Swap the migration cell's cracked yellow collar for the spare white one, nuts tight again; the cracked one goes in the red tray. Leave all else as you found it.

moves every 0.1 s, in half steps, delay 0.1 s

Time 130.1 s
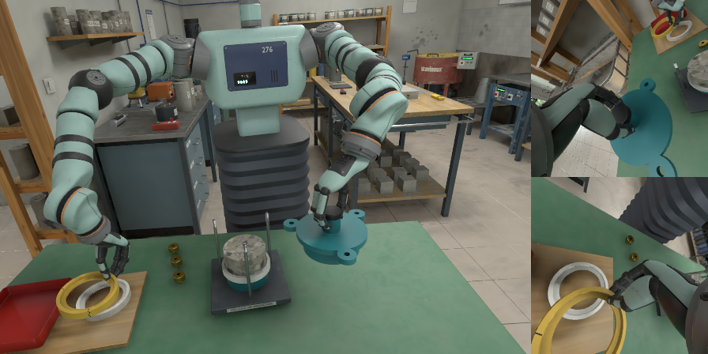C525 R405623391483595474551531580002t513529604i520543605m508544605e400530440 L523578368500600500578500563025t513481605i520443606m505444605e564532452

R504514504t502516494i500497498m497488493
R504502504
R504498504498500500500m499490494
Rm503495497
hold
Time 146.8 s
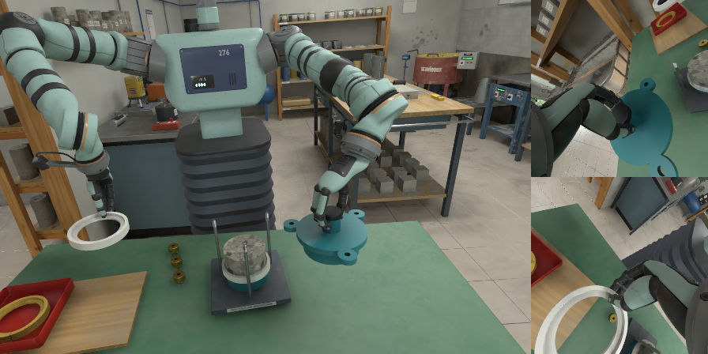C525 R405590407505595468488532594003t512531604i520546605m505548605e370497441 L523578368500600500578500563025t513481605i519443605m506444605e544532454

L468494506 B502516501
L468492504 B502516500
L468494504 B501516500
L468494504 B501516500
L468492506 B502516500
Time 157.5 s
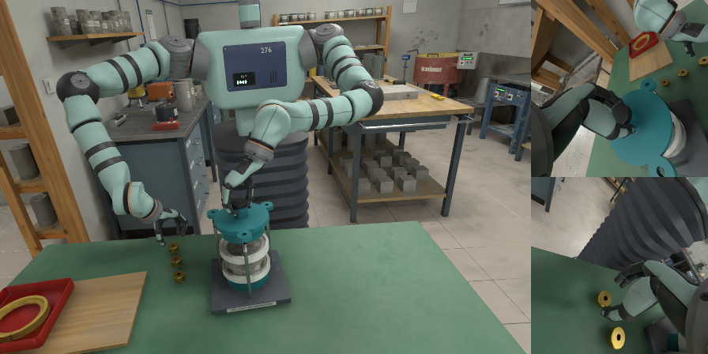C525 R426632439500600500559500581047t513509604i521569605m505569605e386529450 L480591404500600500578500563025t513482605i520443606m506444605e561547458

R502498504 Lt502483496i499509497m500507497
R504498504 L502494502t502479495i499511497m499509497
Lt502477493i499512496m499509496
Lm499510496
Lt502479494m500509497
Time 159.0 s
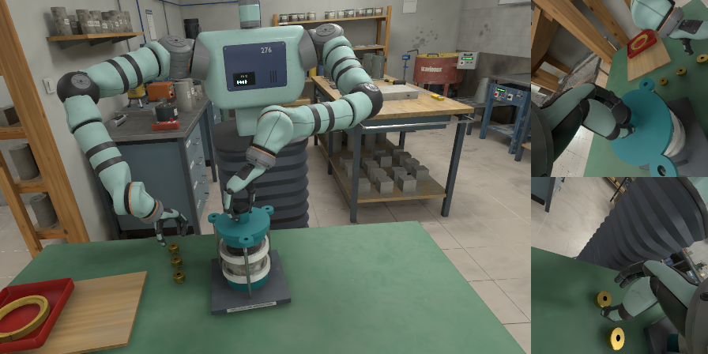C525 R426632440500600500559500581047t513509604i521569605m505569605e386529450 L480594404499600500579500562024t513481604i519443605m505445605e561549458

Lt502478493i499512496m500509496
Lt502476493i499513496
Lt502475492m500510496
Lt502472491i498514496m500511496
L502502504t502473491
L502494504t502474491
L502486504t502475492i498514496m500510496
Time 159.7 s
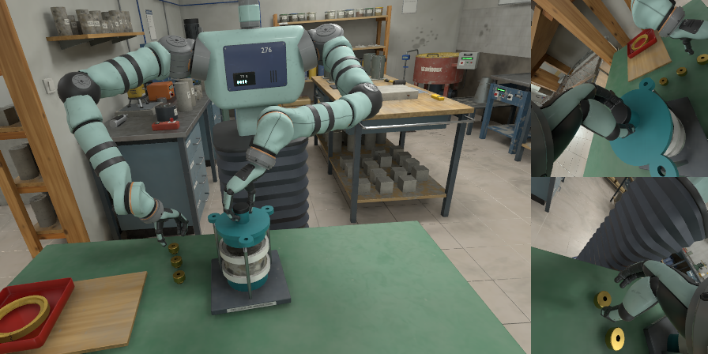C525 R426632440500600500559500581047t513509604i521569605m505569605e386529450 L480594404499600500579500562024t513481604i520443605m505445605e561549458

L500478504t501478493i498513496
L500474504t501481495i498512497m500508497
L502482504t501484496i498510497m500507497
L502490504t501486497i498509498m500506498
Lt501487497i498508498m500505498
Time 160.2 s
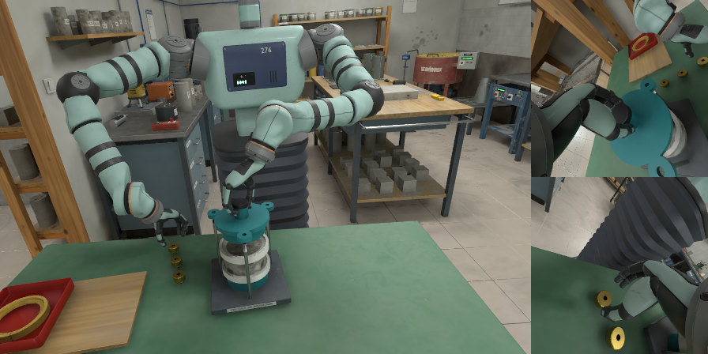C525 R426632439500600500559500581047t513509604i521569605m505569605e386529450 L480591404500600500579500562025t513481605i520443606m506444605e561547458

Lt501488497i499507498
Lt501487497
Lt501481495i499510497m499507497
Lt502477493i498512496m499509496
Lt502476492i498513496m499510496
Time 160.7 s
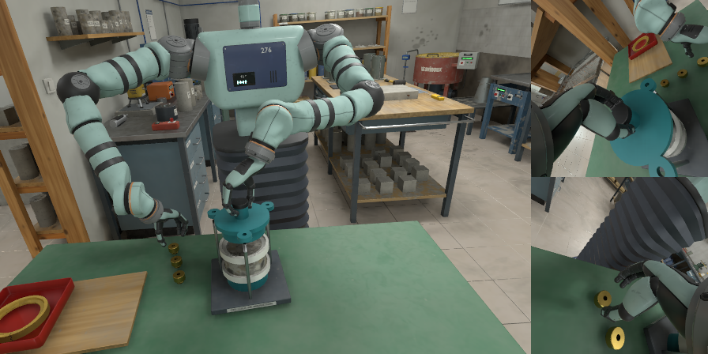C525 R426632439500600500559500581047t513509604i521569605m505569605e386529450 L480591404500600500579500562025t513482604i520443606m506444605e561547458

L502496504t502476492
L500502504500500502500t502475492m500510496
L498506502i498514496
L500506502502500502500t502478493i498513496
L500506504t502480495i498512497m500509497
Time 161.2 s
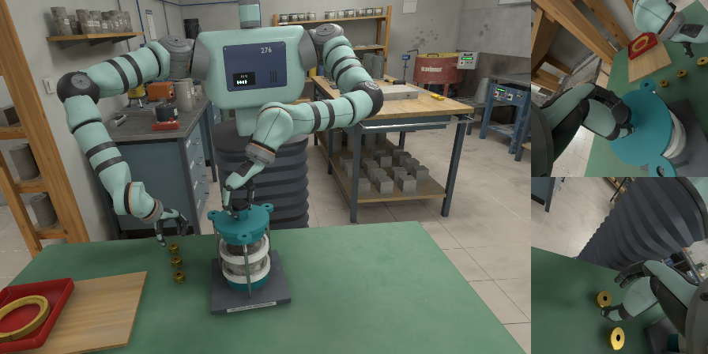C525 R426632440500600500559500581047t513509604i521569605m505569605e386529450 L480592404499600501579500562024t513481604i520443606m505444605e561548458

L500504504500500502500t502482495i498511497m500507497
L502504504t502484496i499510497m500507498
L502504504t501486497i499509498m500506498
L502502504m500505498
Lt501486497i498508498
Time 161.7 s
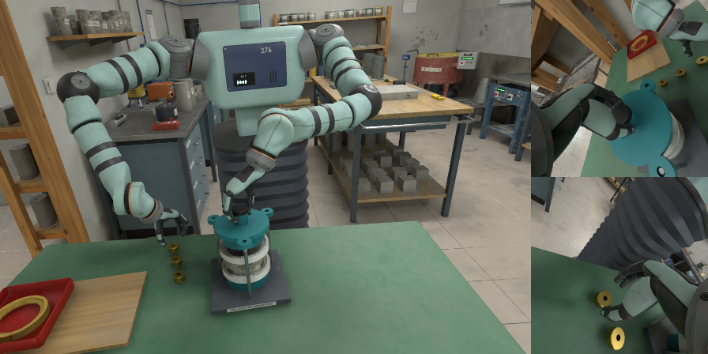C525 R426632440500600500559500581047t513509604i521569605m505569605e386529450 L480595404498600502579501562025t513481605i520443606m505444605e560550459

Lt501487497
hold
Lt501485496m500506498
R500506502t500507501i499494500m500494500 L502498502t501482495i499510497m500507497
R498524500t500512501i499489500m500489500 L502508502t502481495
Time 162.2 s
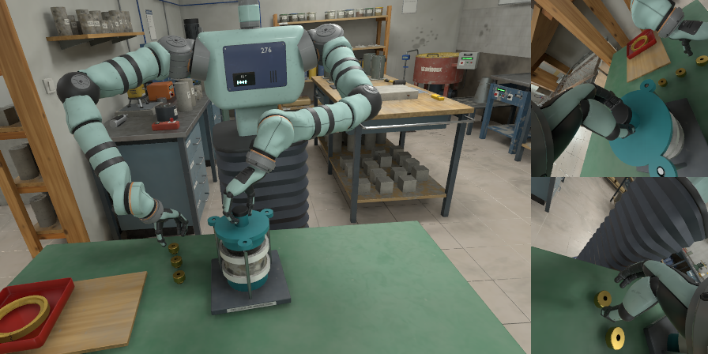C525 R426632439500600500559500581047t513509604i521569605m505569605e386529450 L480596404498600502579501562025t513481605i519443606m505444605e560550459

R498532500t500506500i500494500m500493500 L500514504t502480494i499511496m500508497
R500526502t501512498i500494499m500495498 L500514504t502479494i498512496
R502518504t500501500i500498500m500498500 L502510504m500509497
R502508504i500498500m500498500 L502504504t502477493i498513496m500510496
R500502504t501516496i499492499m500492498 L502500504t502476492
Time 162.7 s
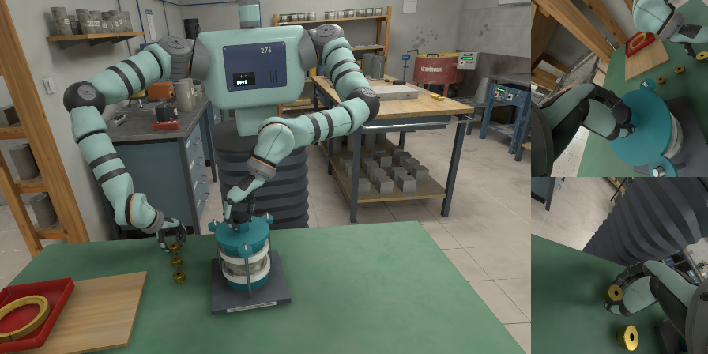C525 R425639439500600500559500581026t513521604i520559605m505560605e388535449 L480600404498600502579501562025t513481604i520443605m505444605e560552460

Rt503533486i498484495m500484493
Rt504537481i498482493m500482491 Lt502477493
Rt503528488i498485495m500486494 L500498502
R502496502t502520493i498489497m499489496 Lt502479494m500509497
Rt501516495i498492498m499492497 Lt502481495i499511497m500508497
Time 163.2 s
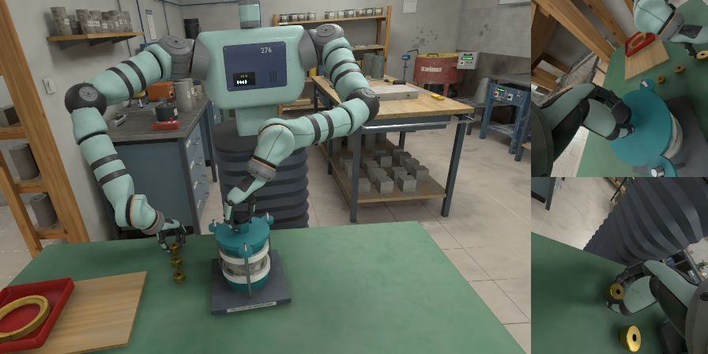C525 R425640439500600500559500581021t513523604i520557605m506558604e389536449 L480600404498600502579501562024t513481604i520443605m506444605e559552460

Rt501512496i499494498m500494498 Lt501482495m500507497
Rt501509497i499495499m500495499 Lt501483496i498510498m500507498
Rt501508498i499495499m500496499 Lt501484496m500506498
Ri499496499 L502500504t500492499i499505499m500503499
Rt501512497i499494499m500494498 Lt500499500i501500500m500501500
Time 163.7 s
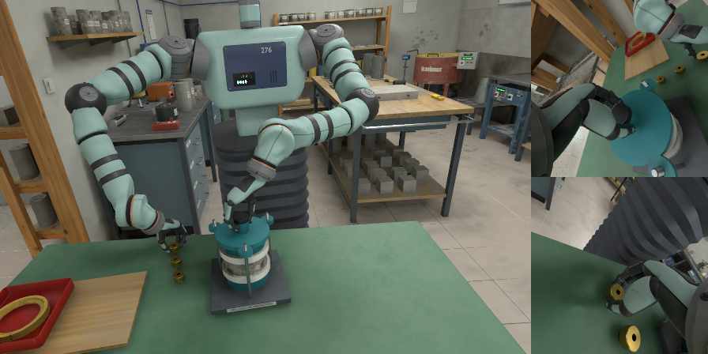C525 R425640439500600500559500581023t513522604i520558605m505558605e389536449 L480600404498600502579501562025t513481605i520443606m506444605e559552460

Rt501515496i499492498m500492497 Lt500501500i501499500m500499500
Rt501516495 Lt500501500i500498500m500498500
Rt501518495i499489498m500489497 Lt500502500i500498500m500498500
Lt500502500i500497500m500497500
Rm500490497 Lt500507500i500492500m500490500
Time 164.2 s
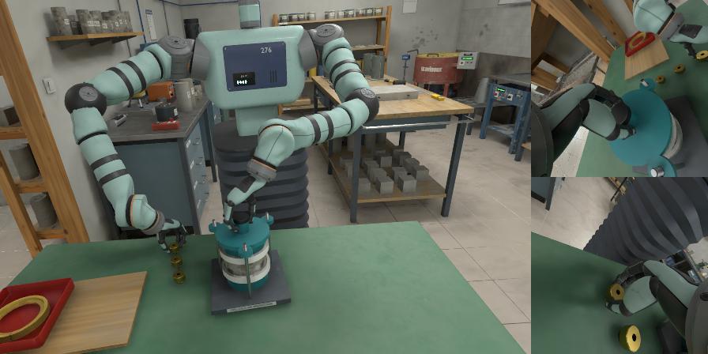C525 R425640439500600500559500581022t513523604i520558605m505557605e389536449 L480601404498600502579501562029t513484605i520441606m506442605e559553460

Rt501516495i498491497m500492497 Lt500511500i500488500m500486500
Rt501513497i499494498m500494498 Li500489500m500487500
Rt501510498i499495499m500495499 Lm500493500
Rt501508498i499496499m500496499
hold
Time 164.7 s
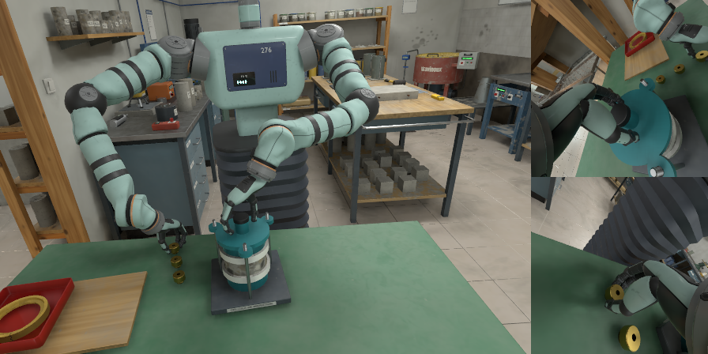C525 R425640439500600500559500581023t513521604i520557605m505557605e389536449 L480601404498600502579501562055t513494605i521427606m506427605e559553460

Rt501507498i499496499
Rm500496499
R502482502t501508498
R502452502t501511498i499495499m500495498
R506426497500498500500t501513497i499494499m500494498 L500482504
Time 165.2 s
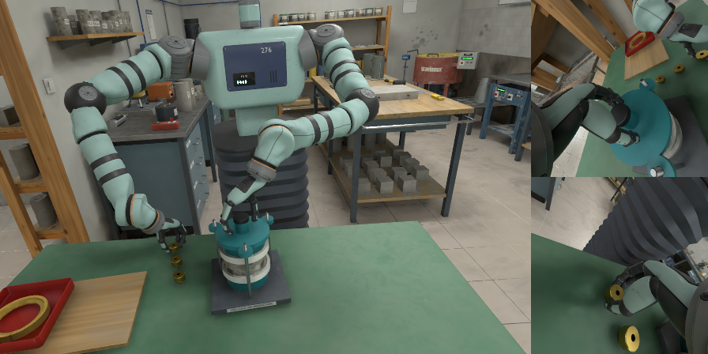C525 R425639439500600500559500581024t513521604i520557605m505557605e388535449 L480601404498600502579501562055t513495605i521427606m506427605e559553460

R519410492500492500500i499493498e499434490 L502456504
R529412487500472500500t501514496m500493497 L513430505500498500500
R532428482502442500500 L529406509500496500500
R538440479502416502500 L560416517500490500500
R544438477500400502500 L598448525500482500500
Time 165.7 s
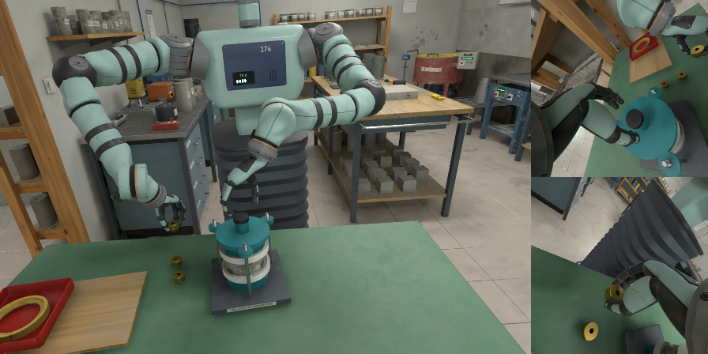C525 R431616435501600500531500595023t513522604i520557605m505557605e395517443 L484584405498600501577501564056t513495605i521427606m506427605e569544458

R547434474500394502500t501515496i499493498m500493498 L621472532500476500500
R547434474500392502500 L629480537500474498500
R547438474500392502500 L627482539502476498500
R547440472500392502500 L625482538502476498500
R548446466500392502500 L623482536502474498500
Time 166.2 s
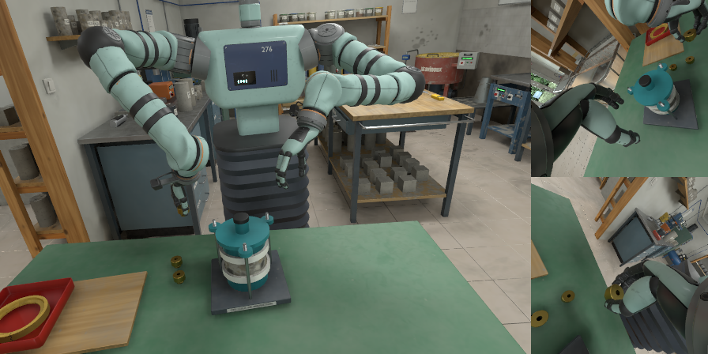C525 R442602429501600500444501583022t513522604i520557605m505557605e415505436 L513578413498600500563502578056t513495605i521427606m506427605e592541469

R554458459500392502500 L623484534502474498500
R555472453500394502500t501514496 L623484534502474498500
R557486451500396500500 L625484534502474498500
R547496458500412500500 L623484534502476498500
R533500472498436500500 L621482534502476498500
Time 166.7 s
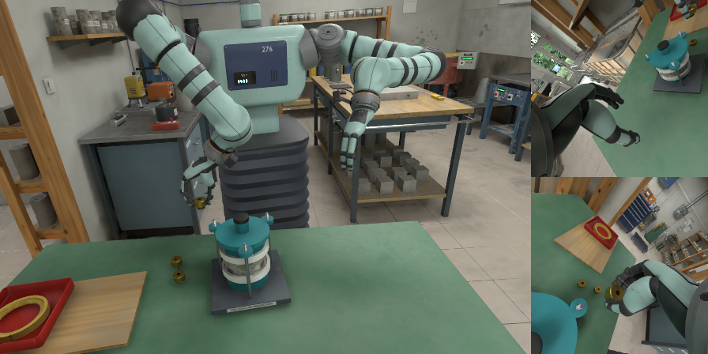C525 R458592416500600501401500487023t513522604i520557605m505557605e439492436 L552573423499600499540501592056t513495605i521427606m506427605e618529497

R518502484498460500500 L610482531502476498500
R507502493500480500500 L596486527502480498500
R500500498500492498500 L579488521502484498500
L560488517500486498500
L538492512500492498500
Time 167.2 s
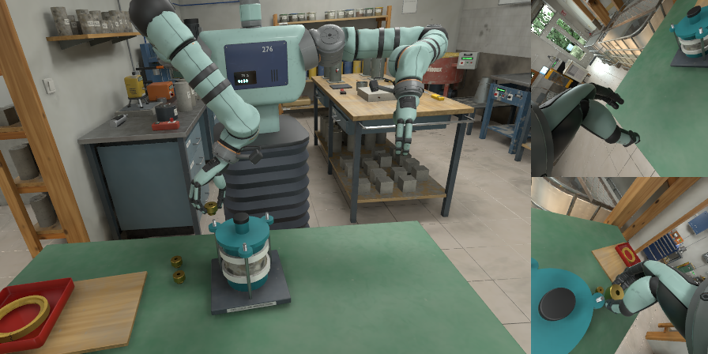C525 R462593412500600500408500461023t513522604i520557605m505557605e441492437 L579570431500600500522500598056t513495605i521427606m506427605e624516516

R498496500 L515496506
hold
hold
L496496502
L496496502500498500500
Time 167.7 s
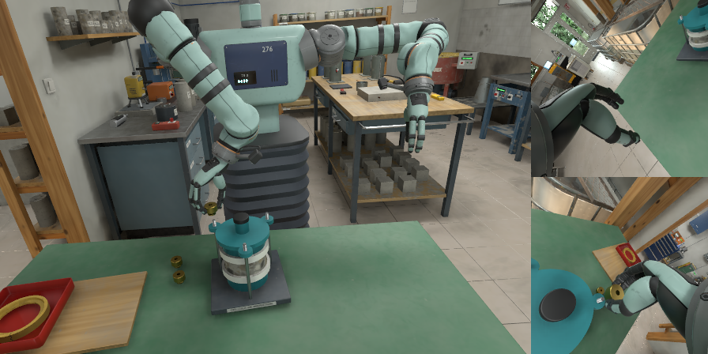C525 R462593412500600500408500461023t513522604i520557605m505557605e441492437 L582569432500600500520500598056t513495605i521427606m506427605e624515517

hold
R494498503t500513497 L496496502500500500500
hold
hold
Rm500494498
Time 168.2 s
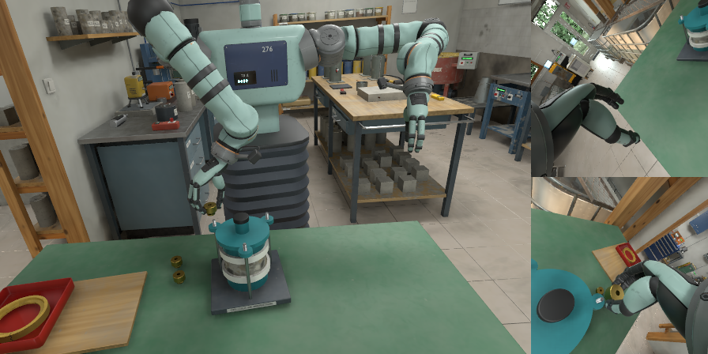C525 R462593412500600500408500461023t513521604i520557605m505557605e441492437 L582569432500600500519500598056t513495605i521427606m506427605e624515517

Rt501512497i499494499
Ri499495499
Rt501511497m500495498
hold
Rt501510498
hold
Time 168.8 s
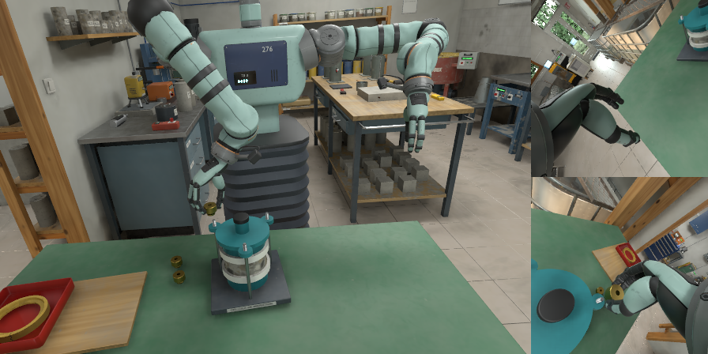C525 R462593412500600500408500461023t513521604i520557605m505557605e441492437 L582569432500600500519500598056t513495605i521427606m506427605e624515517

Rt501512497m500494498
hold
Rm500495498
R502504502t501511497
R508510501
R506512501
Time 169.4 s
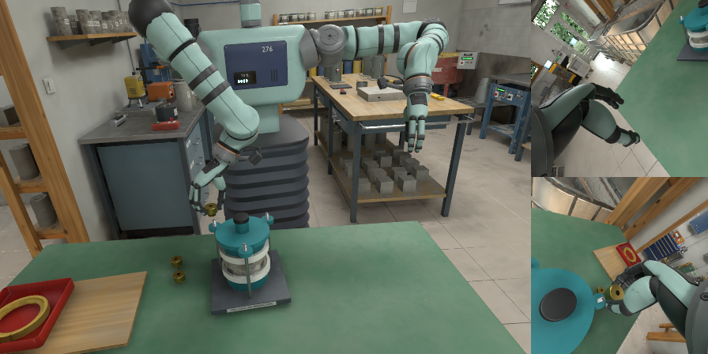C525 R463595412500600500408500461023t513521604i520557605m505557605e442493436 L582569432500600500519500598056t513495605i521427606m506427605e624515517

R500510502t502512497i499494498m500494498
R496508502t502514497i499493498m500493498
R492506503t502514496
R494504503t501515496
R498504502t501514496
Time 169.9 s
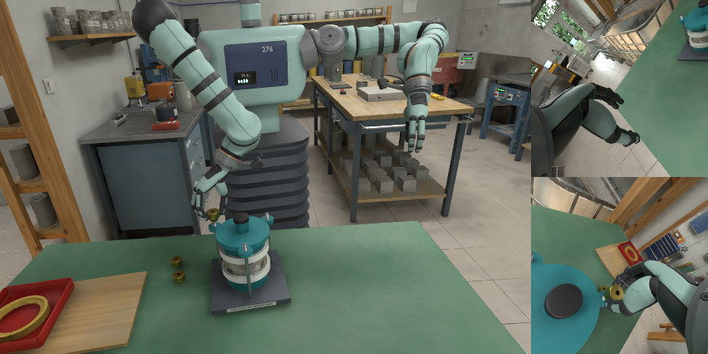C525 R463598412500600500408500461023t514522604i520557605m505557605e443495436 L582569432500600500519500598056t513495605i521427606m506427605e624515517

hold
Rt501513497m500494498
Rt500512497
hold
Ri498494499
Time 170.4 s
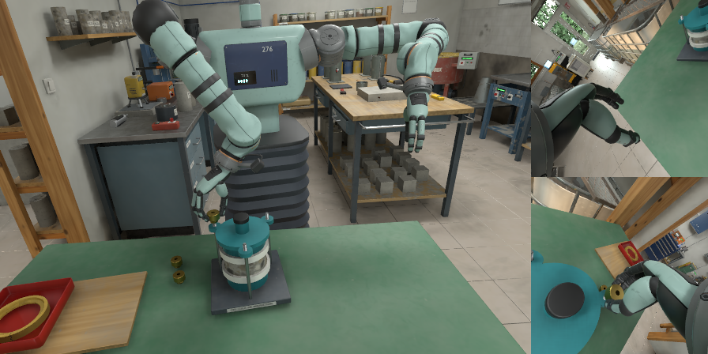C525 R463598412500600500408500461023t513521604i520557605m505557605e443496436 L582569431500600500519500598056t513495605i521427606m506427605e624515517

R496502502
R496506502t501511497m500495498
R498506502
R498506502t501510497
R498502502500506500500
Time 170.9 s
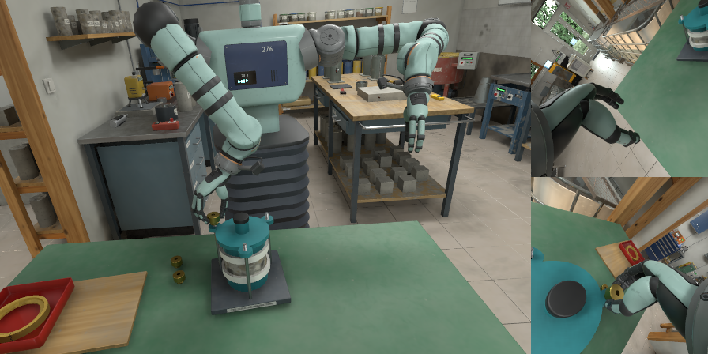C525 R463601412500600500408500461023t514522604i519557605m505557605e443498435 L582569431500600500519500598056t513495605i521427606m506427605e624515517

R498498502500520500500t500511497m500494498
R496498502498554500500t501515496i499492497m500493497
R496498502498592500500t501516495i499491497m500492497
R498498502500610498500t502517495
R498498502500614498500t502520494i499490497m500491497
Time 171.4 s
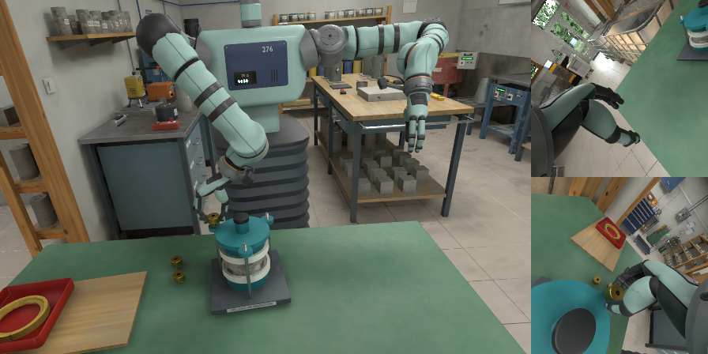C525 R463601412500600500401500513022t513522604i520557605m505557605e444502434 L582569432500600500519500598056t513495605i521427606m506427605e624515517

R496498502500612498500t502520494 L496496502
R496498502500612498500
R496498504500612500500t502519494
R496498504500612500500t502517495i498491498m500492497
R496500504498612498500t501516496i498492498m500493498
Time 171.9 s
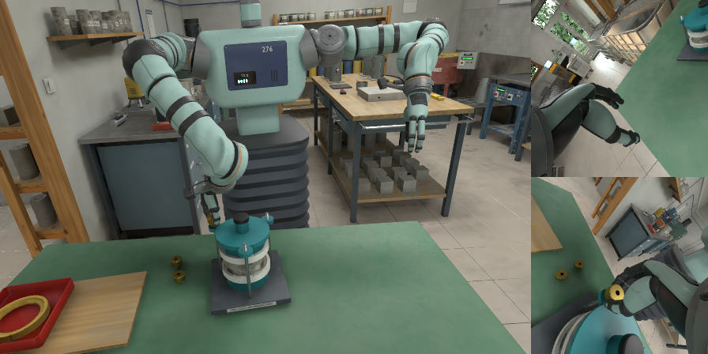C525 R463601412500600500477500597022t513522604i520556605m505556605e431516433 L582569431500600500519500598056t513495605i521427606m506427605e624515517

R496500504498612498500t501514496i498493498m500494498e416514508
R496500504500612498500t501513497m500495499
R498500504500614498500t501512498i499495499
R498500504498614498500t502512497
R498500502498612498500
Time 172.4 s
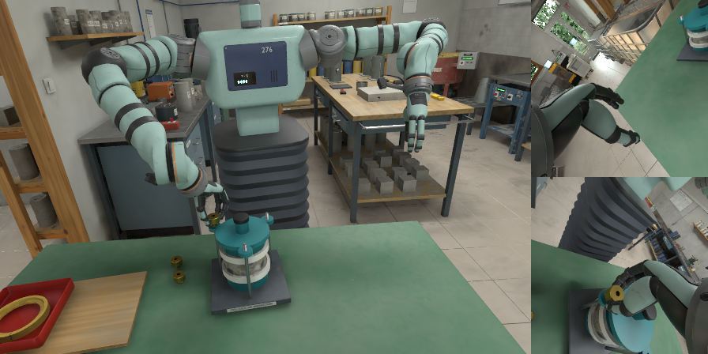C525 R463601412499600500569501573023t512520605i519556605m505556605e411517436 L582569432500600500519500598056t513495605i521427606m506427605e624515518

R498500502500614498500t503512497m500496498
R498500504498614498500t502511498
R501500506498612498500e506424503
R505500507500612496500t502514496i499493498m500494498
R503498506500612498500t503516495
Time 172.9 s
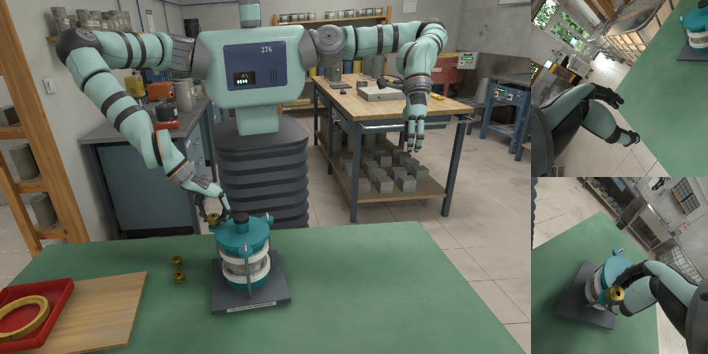C525 R463601412501600501592500462023t511520604i519555605m505556604e402500441 L582569432501600500519500598056t513495605i521427606m506427605e624515517

R500496502498610500500t505517496i500496499e620432478
R498496500496610502500t506518495i499495498m500494498e577476487
R498496502496612504500t505521494i499493498m500493498e533518488
R498498502498612504500t504520494e502548486
R496498504500608504500i499494498m500494498e492568485
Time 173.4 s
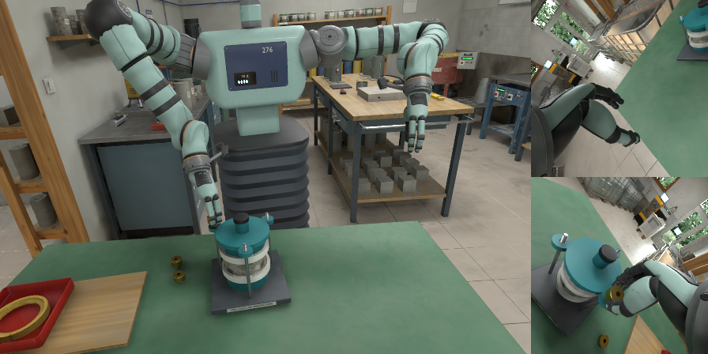C525 R463601412501600500510500400022t512521604i520555605m505556605e417497437 L582569432500600500519500598056t513495605i521427606m506427605e624515517

R496498504500572504500t505517496e499554490
R498498504498526502500t503515496i499494498m500494498
hold
hold
R498496504t502513497i499494499m500495499e496506500
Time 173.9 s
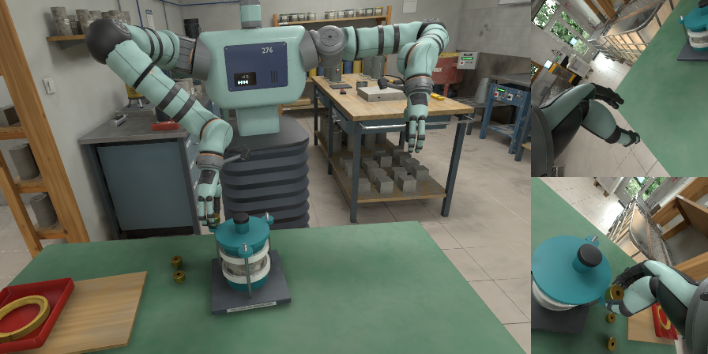C525 R463601412500600500477500403022t513521604i520557605m505556605e417503435 L582569432500600500519500598056t513495605i521427606m506427605e624515517

R498496504500490502500t501505499i500497499m500498499e478514503
R500496502502452500500t500499500i500499500m500500499
R500496502500414500500t500498500i500501500m500501500
R498498504500398500500t500498500m500501500
R496496504500396498500t499498500i500502500m500502500e452480524
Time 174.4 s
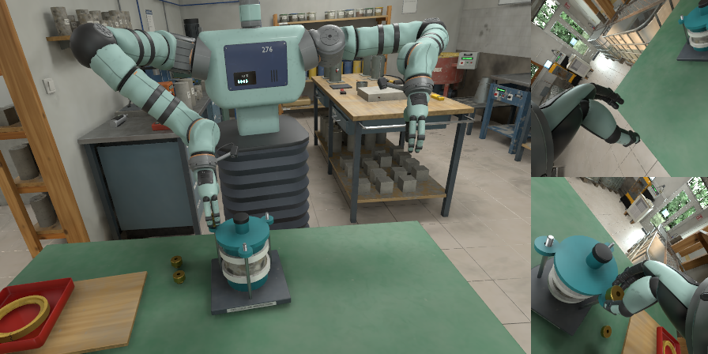C525 R463601412499600500531501405027t514519604i520558605m505558605e404504439 L582569432500600500519500598056t513495605i521427606m506427605e624515517

R496496502500394498500
R496496502500394500500
R498496500502394498500
R498498500502394500500m500501500
R496498502500396500500i500501500e523512487
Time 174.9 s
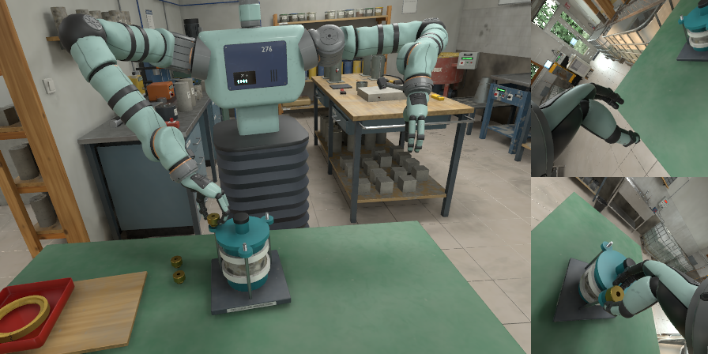C525 R463601412500600499597500476029t513517604i520559605m505560605e403500441 L582569432500600500519500598056t513495605i521427606m506427605e624515517

R496496502502396500500m501501500
R496496502502394502500
R498498502500394502500i500501500
R500498500500396502500
R500496500502396502500
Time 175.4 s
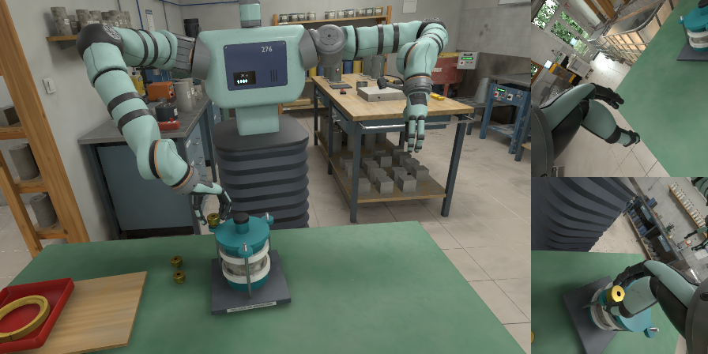C525 R463601412500600499573500569031t513517604i520561605m506561605e415507435 L582569431500600500519500598056t513495605i521427606m506427605e624515517

R500496502502396502500
R500496502500394502500e571528490 Le500500498
R500496502498394502500
R498498502500396502500
R498496502500396502500e561498501 Le500502496
